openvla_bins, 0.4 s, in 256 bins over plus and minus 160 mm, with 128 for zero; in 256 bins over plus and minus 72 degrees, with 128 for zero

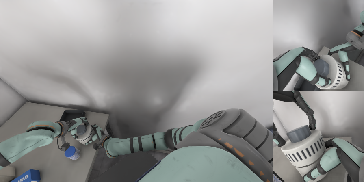R -280 255 613, -91 32 25, -8 -74 66, 81, tips 12 -9 104, 18 86 105, 4 85 106. L -285 203 547, -3 68 73, -37 68 -64, 61, tips 13 -2 104, 18 -76 105, 3 -76 105. Base. Camera 1461, 3 -67 -75

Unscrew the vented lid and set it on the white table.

128 128 128 128 128 128 212 128 128 128 128 128 128 128 128 128 127 128 128 126 180 186 192 128 128 128 128 128 128 128 128 128 128 128 128
